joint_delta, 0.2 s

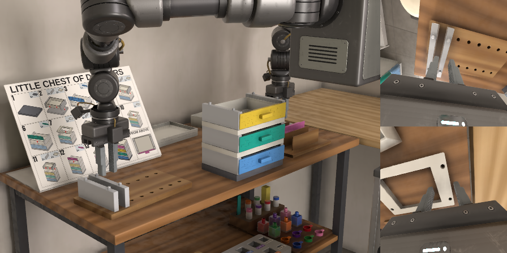R joints 84 41 -124 74 -53 6 -49, 549 -421 816, 0 0 -100, -9 -100 0, 47. L joints 93 58 -124 100 -59 -4 -50, 458 454 875, 0 0 -100, 0 -100 0, 24. Torso joints 800. Camera -587 1286 1361, 65 -71 -28, -74 -68 0

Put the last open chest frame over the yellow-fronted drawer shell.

R480492500481514499495500
